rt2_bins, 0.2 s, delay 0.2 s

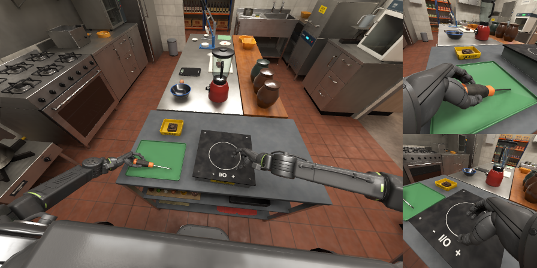R 417 -117 172, -10 51 -85, 98 21 1, 44, tips 13 11 105, 20 68 105, 6 68 105, -8 34 55, -18 33 50. L 418 359 67, 0 -71 -70, -100 1 0, 25, tips 18 -19 104, 21 -57 106, 6 -57 105, -9 -36 46, -18 -35 42. Base. Head 6 52. Camera 128 9 719, 62 6 -78, 10 -99 0

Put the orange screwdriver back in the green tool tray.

0 128 128 128 128 128 128 115 128 128 128 128 128 128 128 128 128 128 128 128 128 128 128 128 130 121 128 128 128 223 128 128 128 128 128 128 128 128 128 128 128 128 128 128 128 128 128 128 128 128
